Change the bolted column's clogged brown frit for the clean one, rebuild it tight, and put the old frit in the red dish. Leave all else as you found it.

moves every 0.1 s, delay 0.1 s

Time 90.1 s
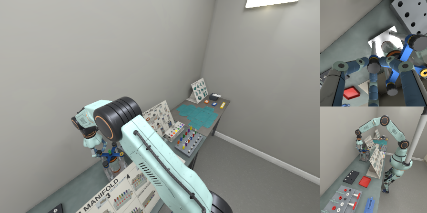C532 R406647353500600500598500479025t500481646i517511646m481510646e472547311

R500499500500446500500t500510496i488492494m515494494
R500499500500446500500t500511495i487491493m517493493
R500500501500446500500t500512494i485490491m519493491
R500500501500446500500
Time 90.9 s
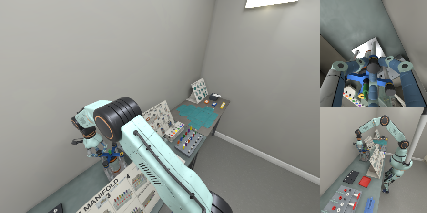C532 R406646353500600500515500599024t500480646i517510646m481509646e472547311

R499499501500445500500
R499499501500445500500t500513494m518494492
R499499501500445500500
R499499501500446500500
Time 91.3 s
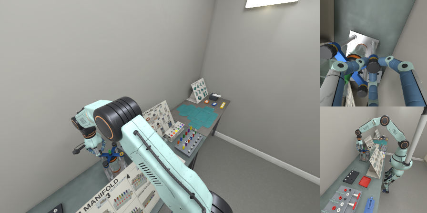C532 R406646353500600500437500577024t500480646i517509646m482509646e472547311

R499499501500445500500
R499499501500445500500
R499499501500445500500
R499499501500446500500
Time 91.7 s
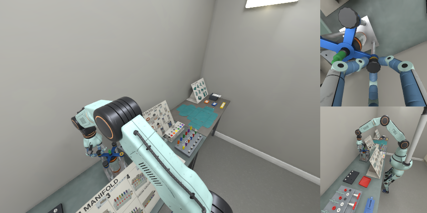C532 R406646353500600500400500506024t500480646i518509646m483509646e472547311

R499499501500445501500
R499499501500446501500
R499499501500446500500i483492492m516494493
R499499501500445500500
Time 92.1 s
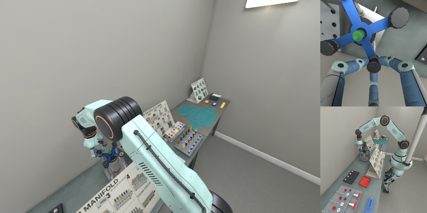C532 R406646353500600500428500431024t500480646i518509646m483510646e472547311

R499499500500445500500
R499500500500446500500
R499500500500446500500
R500500500500445501500i483492491m515491492
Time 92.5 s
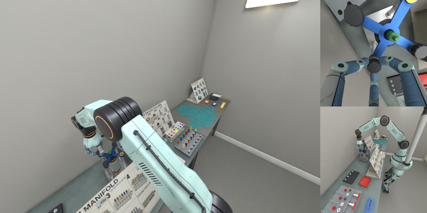C532 R406646353500600500502500400024t500481646i518510647m483511646e472548311

R500499500500450501500
R500498500501468500500
R500496500501488500500
hold
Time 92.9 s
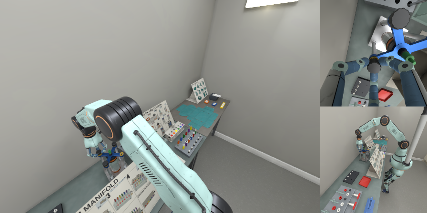C532 R406646353500600500565500424024t500481646i518510646m483511646e472547310

hold
hold
R500492500t500517492i478488487m522489488
R500483500t500518491i476487486m524488487
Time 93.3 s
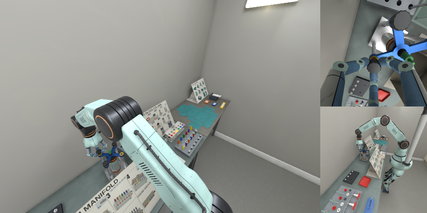C532 R406645353500600500566500425024t500481646i518510646m482510646e472547310

R500472500i476487485m524488486
R499464500
R499455500
R500449500
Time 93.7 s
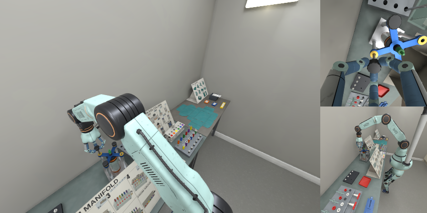C532 R406634353500600500566500425023t500481646i517510646m483511646e475543309

R500445501
R500446501
R499447501
R499450500
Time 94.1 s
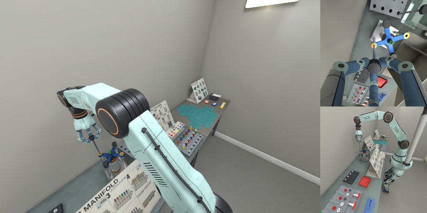C532 R406611353500600500566501425023t500481646i517510646m483511646e478539306

R501457500500501500500
R505467501500504500500
R512480504499510499500
R517490507499515500500
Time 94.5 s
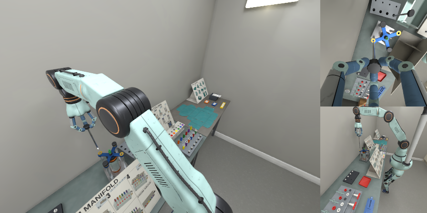C532 R407592353500600501564501423023t500481646i517510646m483511646e479538306

R519496512500518500500
R519499516500519500500
R516500518500519500500
R514501520500518499500
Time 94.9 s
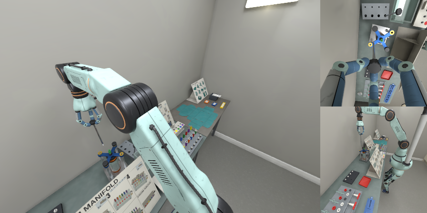C532 R414589358500600500542500409023t500481646i517510646m483511646e484535307

R513501520500518499500
R513503520500518500500
R514505520501518500500
R513507519501518500500
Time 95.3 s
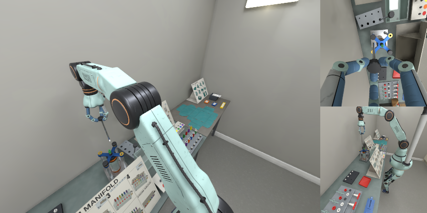C532 R421590367500600500516500401023t500481646i517510646m483511646e486536311

R512510518500518500500
R511513516500518500500
R510516515500519500500
R509517514500518500500
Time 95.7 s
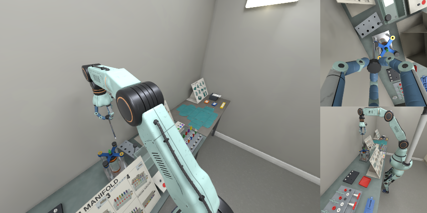C532 R426594375500600500488500401023t500481646i517510646m483511646e488537314

R509518513500518500500
R509518513500518500500
R509517514501518500500
R508518514500518499500
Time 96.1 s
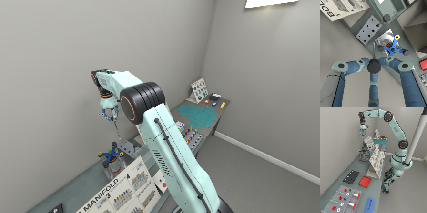C532 R430602381500600500461500408023t500481646i517510646m483511646e489538317

R507518514500518500500
R507518514500518500500i475488485
R506517514501518500500
R506518515500518500500
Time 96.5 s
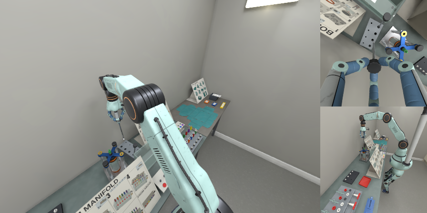C532 R433611388500600500434500425023t500482646i517510646m483511646e489542322

R505518516500518500500
R504517516500518500500
R503518515500519500500
R503519514501518500500
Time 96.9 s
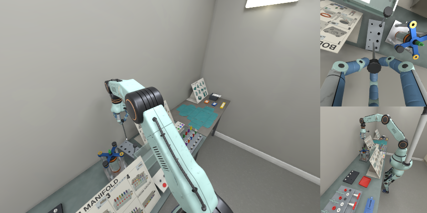C532 R435618394500600500418500443023t500482646i517510646m483511646e488546326

R502520511501518500500
R502522508500518500500
R501522505500518500500
R500519502500517500500
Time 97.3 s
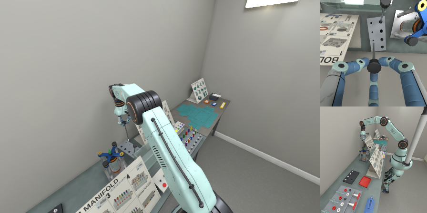C532 R436627399500600500405500468023t500482646i517510646m483511646e487551330

R500511500500510500500
hold
hold
hold
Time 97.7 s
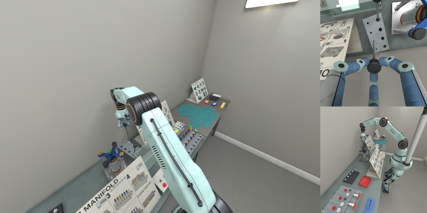C532 R436633400500600500401500484023t500482646i517510646m483511646e486552331

R500505500
R500511500
R500514500
R499512500
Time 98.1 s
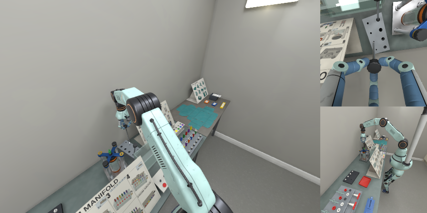C532 R436636400500600500401500483023t500482646i517510646m483511646e486553332

R499510500
R500508500
R500507500
R500507500
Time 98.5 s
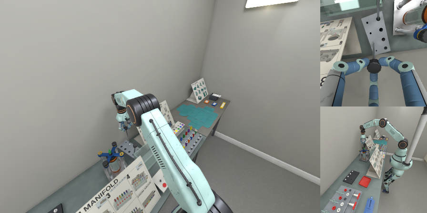C532 R436640400500600500401500483023t500482646i517510646m483511646e486554332

R500505500500501500500
hold
Ri476487485m525489486
hold
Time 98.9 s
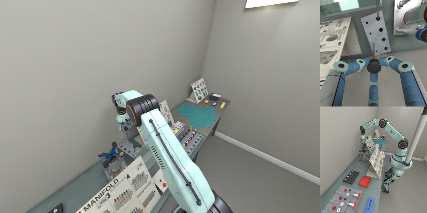C532 R436642400500600500401500484023t500482646i517510646m483511646e485555333

R500500500
R501506499
R501513499
R502515499
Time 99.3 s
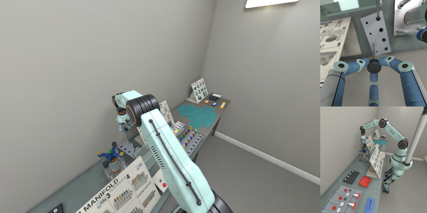C532 R436644400500600500401500484023t500482646i517510646m483511646e485555333

R502514499
R501511499
R500508500t500513493i481490489m519491490
Rt500505498i493496497m507497497
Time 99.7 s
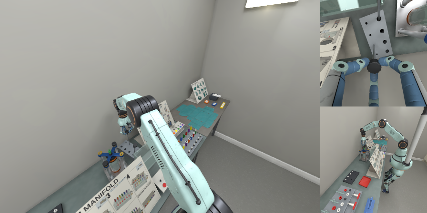C532 R437650399500600500401500484023t500482646i517510646m483511646e485557334

Rt500499500i501500500m499500500
Rt500497500i503502500m497502500
Rt500495500i504502500m496502500
Rt500493500i505503500m495503500
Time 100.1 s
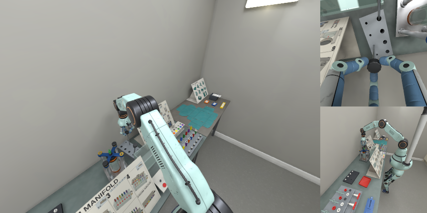C532 R437650399500600500401500484029t500479646i520512646m480512647e485557334

Rm496502500
Ri502501500
Rm499500500
hold
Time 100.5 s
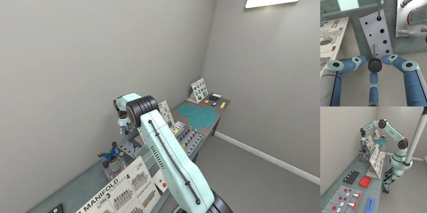C532 R437650399500600500401500484039t500473646i524514647m476514647e485557334

hold
R500494500
R500486499
R500479498
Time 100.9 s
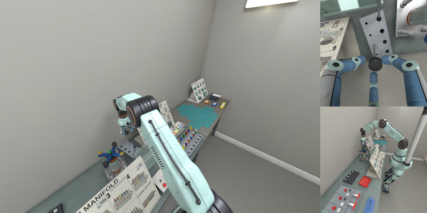C532 R437648399500600500401500484039t500473646i524514647m476514647e485557333

R498475496
R496479492500506500500
R494485489500512500500
R493489486500516500500
